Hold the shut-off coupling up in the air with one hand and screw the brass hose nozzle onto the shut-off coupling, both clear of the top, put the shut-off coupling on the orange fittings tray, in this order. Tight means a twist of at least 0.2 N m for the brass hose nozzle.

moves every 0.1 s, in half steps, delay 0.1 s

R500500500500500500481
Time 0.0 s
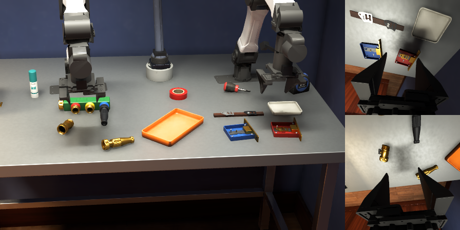C527 R440683631501600501598499518075 L584685658499600500598501519075

R507502493502508500500
R523502484502518498500
R543504464504546496500
R565508440505580493500
R581516424509610491500
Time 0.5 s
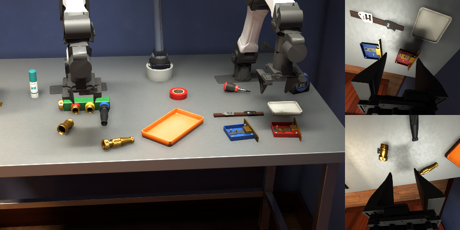C527 R442683627502600500600498508056 L584685658499600500598501519075

R593526417511634491500
R592542427517646490500
R585562448526654494500
R569564469527648493500
R550558479523636492500
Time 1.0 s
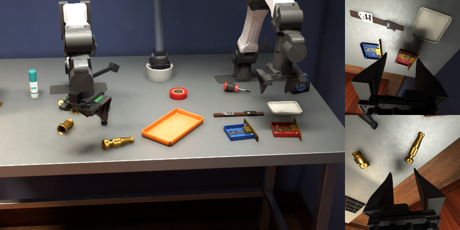C527 R453688614507600499587494451056 L584685658499600500598501519075

R535554483517612492500
R523554484
R516536480499554494500
hold
hold
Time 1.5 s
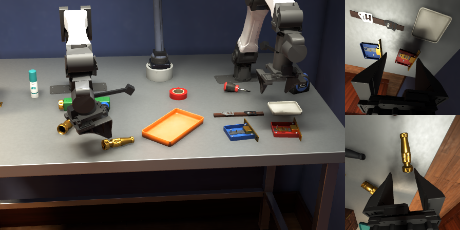C527 R457699614509599508552502414056 L584685658499600500598501519075

hold
hold
hold
hold
R504482498496504496500
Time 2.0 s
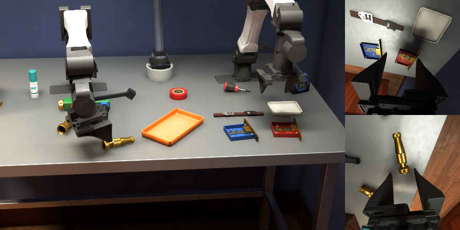C527 R458700612509599505547500412056 L584685658499600500598501519075

hold
R504488498494502497500
R506498495490500499500
R506514495486498499500
R505532493482498500500
R503542490482496500500
R501548488484498502500
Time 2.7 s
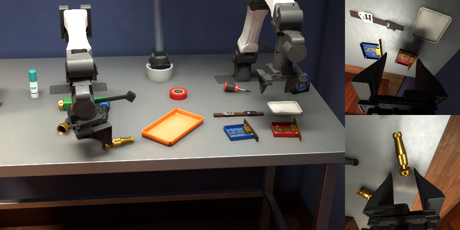C527 R458704613510599504548499412056 L584685658499600500598501519075

R502542484486498501500
R502530484488498501500
R503518488
hold
R503510494494498503460
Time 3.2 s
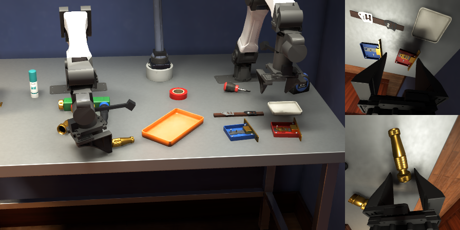C527 R458710612509600501548496412056 L584685658499600500598501519075

R503510494494498503460
R500508500498498502460
R500508500498498502490
R500508500498498502490
R500508500498498502490
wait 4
R502492498 L494482501496500500500
R504472496496498500500 L482460502492496499500
R508438501495498494500 L457426508478484502500
R517402510493496487500 L429388515464470505500
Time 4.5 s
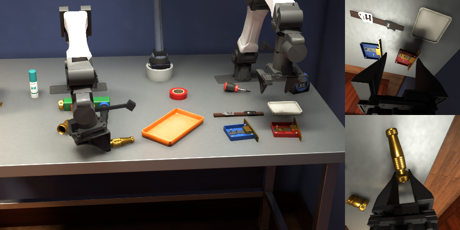C527 R458710611510600499548494412030 L583685658498600500598501519075

R531372533489492473500 L401348519447454513500
R546350560486488459500 L382328529436440524500
R563340590485482443500 L365342539434430542500
R574354626488478435500 L353374544439428560500
R582374641491472427500 L341418541447430575500
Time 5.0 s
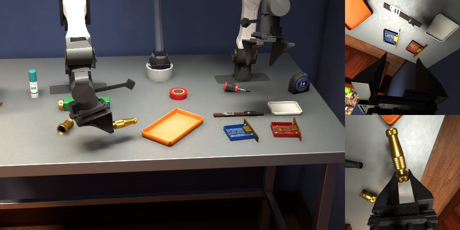C527 R461694617521598495549485414030 L569662662495595469592516536075

R588390644493470424500 L330450534452436589500
R594396644494468420500 L324470529459442600500
R600394639492470420500 L321476523466448610500
R598402627493472426500 L321472519473454617500
R593416612492476436500 L319464517479462622500
